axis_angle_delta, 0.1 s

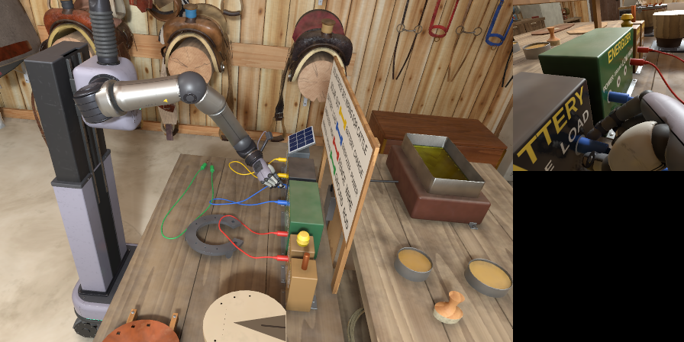R 637 -116 66, 81 2 -59, 2 -100 0, 2, tips 5 30 103, 13 51 105, 6 38 53, -8 36 47. Base. Camera 563 -1122 759, -1 84 -54, 100 6 7

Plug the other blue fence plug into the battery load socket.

position: 0.6 -0.1 -0.3; rotation: -0.14 -0.09 0.99 0.2; gripper: 0.5; thumb: 0.1 -0.1 0.0; index: 0.0 0.4 0.0; middle: 0.0 0.0 0.0; ring: 0.0 0.0 0.0
base: 0.0 0.0 0.0
